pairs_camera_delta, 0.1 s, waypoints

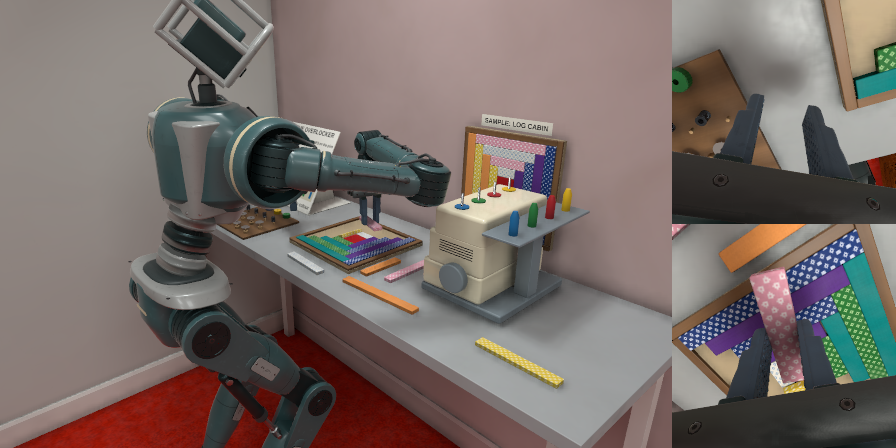R 92 -13 1389, 3 93 36, -94 16 -32, 23. L -131 -60 1584, 3 93 36, 10 36 -93, 34. Base. Camera 610, -3 -93 -36

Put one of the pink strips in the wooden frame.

R: position x=+4 y=-16 z=+85 rotation rx=+0.3 ry=-12.2 rz=-5.0 grip=-23 | L: position x=+0 y=+0 z=+1 rotation rx=-0.2 ry=-0.2 rz=-0.2 grip=+1 | base forward=+0 left=+0 turn_left=+0.0
